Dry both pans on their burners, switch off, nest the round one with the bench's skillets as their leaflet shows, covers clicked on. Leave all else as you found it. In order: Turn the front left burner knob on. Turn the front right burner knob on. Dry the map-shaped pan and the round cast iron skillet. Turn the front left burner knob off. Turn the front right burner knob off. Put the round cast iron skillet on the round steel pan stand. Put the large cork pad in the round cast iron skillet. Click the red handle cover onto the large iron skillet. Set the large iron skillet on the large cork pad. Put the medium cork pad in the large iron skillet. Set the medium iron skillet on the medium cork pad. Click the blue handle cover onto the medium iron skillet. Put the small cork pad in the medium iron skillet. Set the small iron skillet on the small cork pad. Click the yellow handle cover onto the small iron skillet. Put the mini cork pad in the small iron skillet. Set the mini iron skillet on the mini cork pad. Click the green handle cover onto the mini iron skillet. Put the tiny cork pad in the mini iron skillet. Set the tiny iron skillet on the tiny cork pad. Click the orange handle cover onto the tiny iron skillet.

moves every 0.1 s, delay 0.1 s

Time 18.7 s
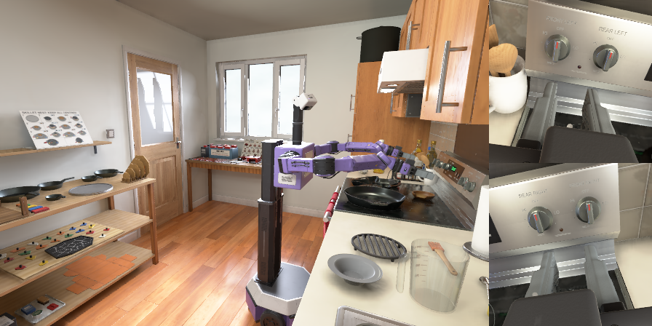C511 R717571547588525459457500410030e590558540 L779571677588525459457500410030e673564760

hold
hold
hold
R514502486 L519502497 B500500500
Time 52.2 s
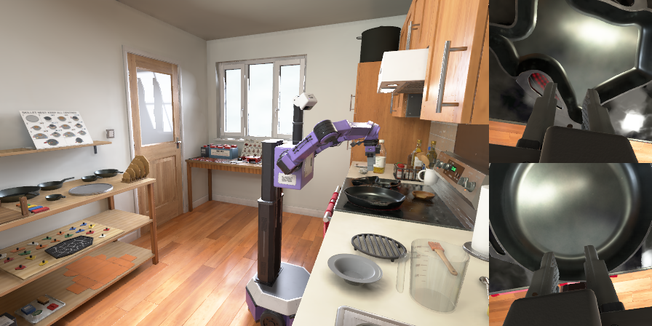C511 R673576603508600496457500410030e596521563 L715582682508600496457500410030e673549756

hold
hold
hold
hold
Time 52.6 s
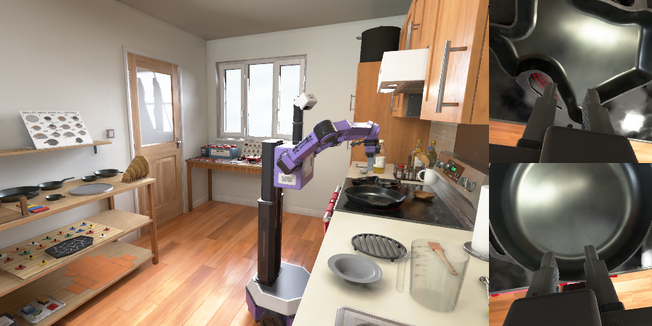C511 R673576603508600496457500410030e596521563 L715582682508600496457500410030e673549756

hold
hold
hold
hold
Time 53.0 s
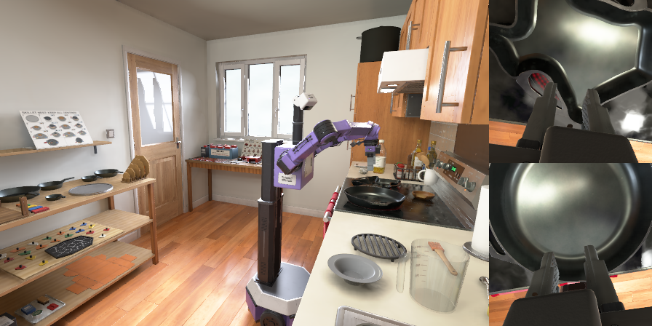C511 R673576603508600496457500410030e596521563 L715582682508600496457500410030e673549756

hold
hold
hold
hold
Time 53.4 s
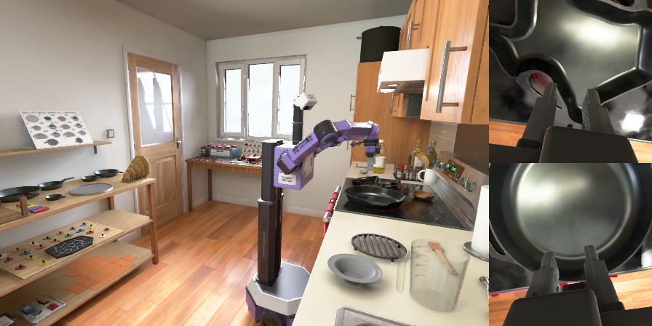C511 R673576603508600496457500410030e596521563 L715582682508600496457500410030e673549756

hold
hold
hold
hold
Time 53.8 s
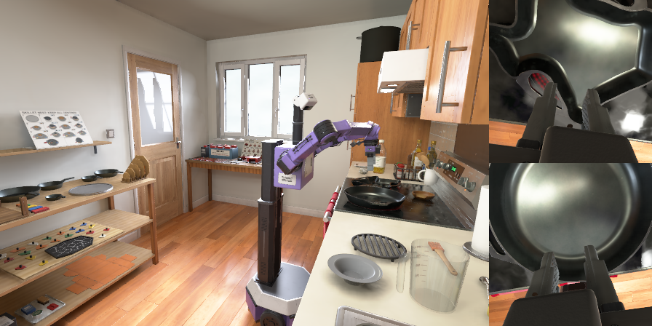C511 R673576603508600496457500410030e596521563 L715582682508600496457500410030e673549756

hold
hold
hold
hold
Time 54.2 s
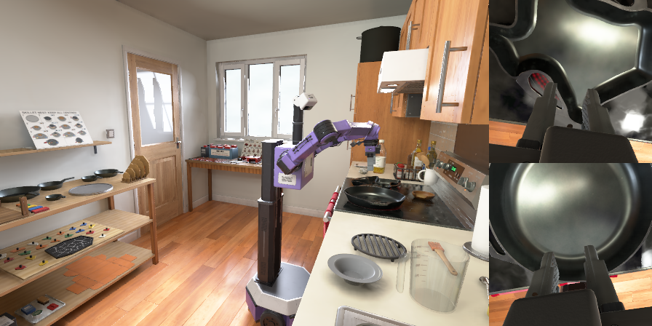C511 R673576603508600496457500410030e596521563 L715582682508600496457500410030e673549756

hold
hold
hold
hold
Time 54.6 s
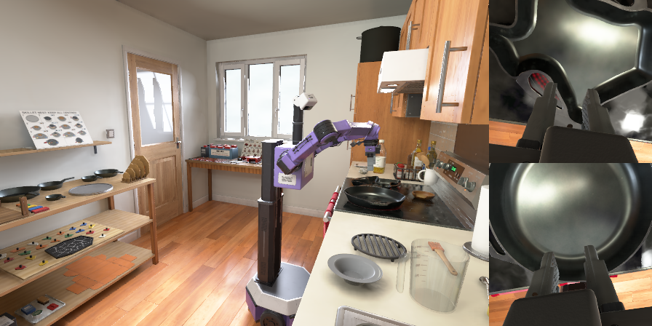C511 R673576603508600496457500410030e596521563 L715582682508600496457500410030e673549756

hold
hold
hold
hold
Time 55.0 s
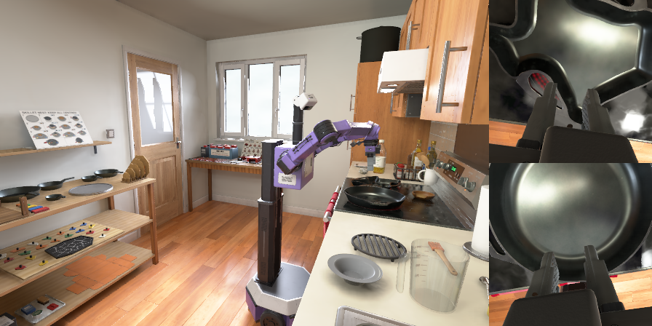C511 R673576603508600496457500410030e596521563 L715582682508600496457500410030e673549756

hold
hold
hold
hold
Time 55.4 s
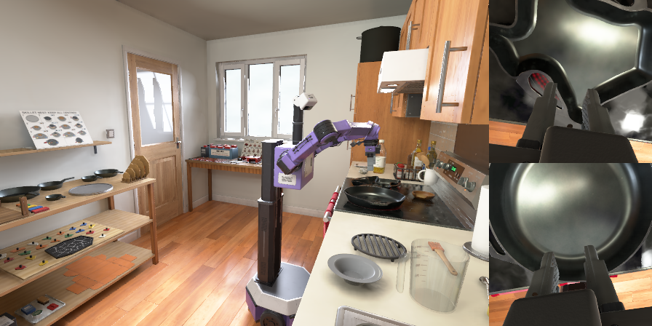C511 R673576603508600496457500410030e596521563 L715582682508600496457500410030e673549756

hold
hold
hold
hold
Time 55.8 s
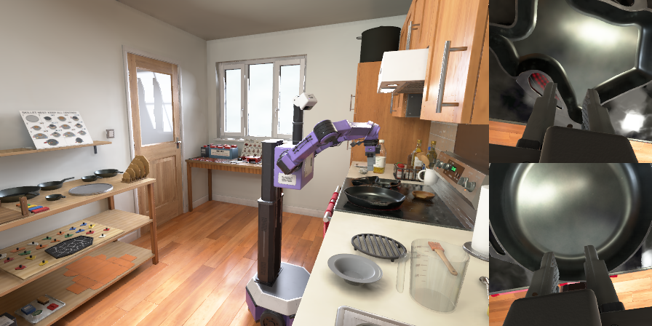C511 R673576603508600496457500410030e596521563 L715582682508600496457500410030e673549756

hold
hold
hold
hold
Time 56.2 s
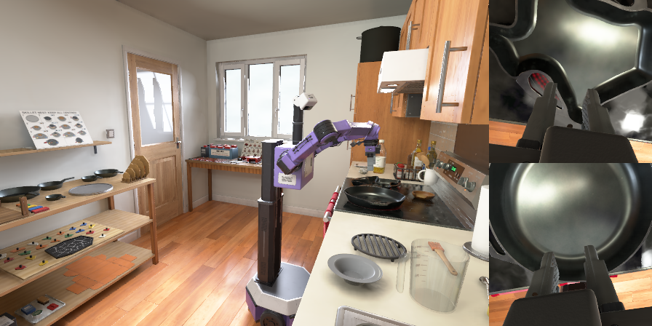C511 R673576603508600496457500410030e596521563 L715582682508600496457500410030e673549756

hold
hold
hold
hold
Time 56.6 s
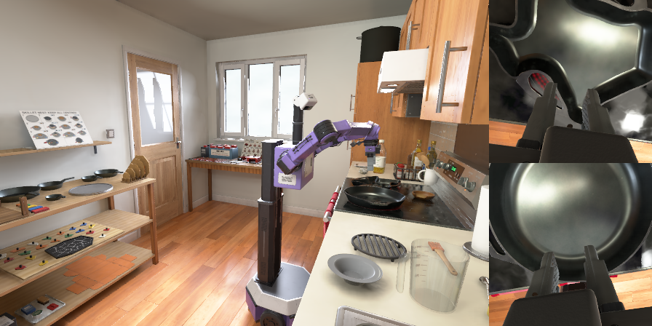C511 R673576603508600496457500410030e596521563 L715582682508600496457500410030e673549756

hold
hold
hold
hold
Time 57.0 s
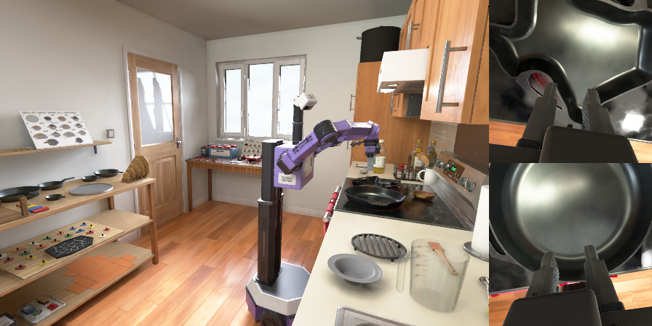C511 R673576603508600496457500410030e596521563 L715582682508600496457500410030e673549756

hold
hold
hold
hold
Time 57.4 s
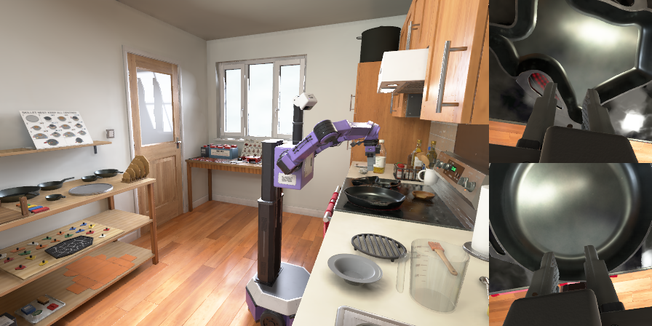C511 R673576603508600496457500410030e596521563 L715582682508600496457500410030e673549756

hold
hold
hold
hold
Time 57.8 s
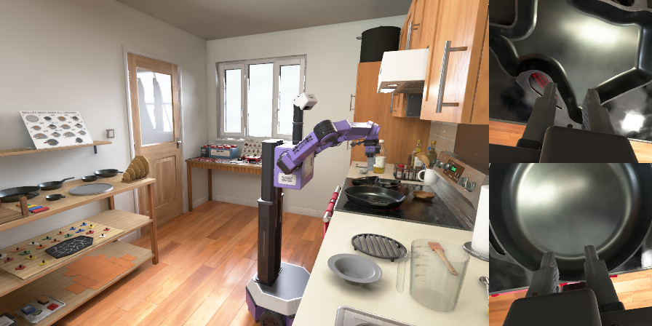C511 R673576603508600496457500410030e596521563 L715582682508600496457500410030e673549756

hold
hold
hold
hold
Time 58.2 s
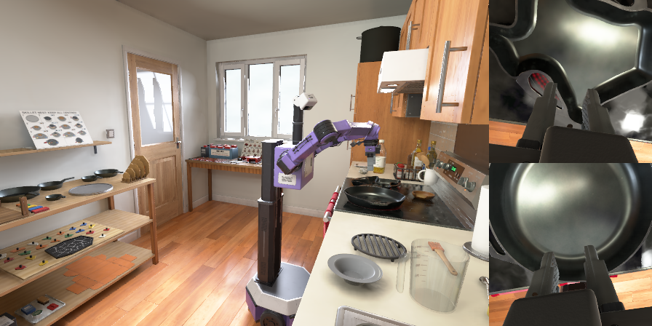C511 R673576603508600496457500410030e596521563 L715582682508600496457500410030e673549756

hold
hold
hold
hold
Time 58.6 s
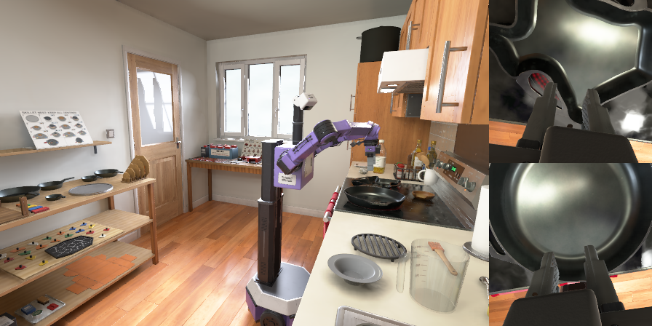C511 R673576603508600496457500410030e596521563 L715582682508600496457500410030e673549756

hold
hold
hold
hold
